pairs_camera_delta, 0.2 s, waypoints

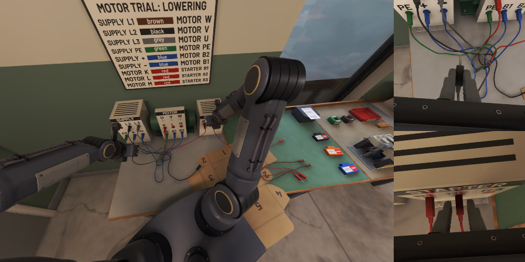R 99 -40 809, -6 18 98, 99 -10 8, 24. L -293 93 613, 2 18 98, 100 4 -3, 11. Base. Head -31 52. Camera 748, 0 -62 -78

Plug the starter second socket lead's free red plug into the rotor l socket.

R: position x=+9 y=-4 z=-29 rotation rx=-0.1 ry=+0.6 rz=+0.8 | L: position x=+0 y=+0 z=+0 grip=-11
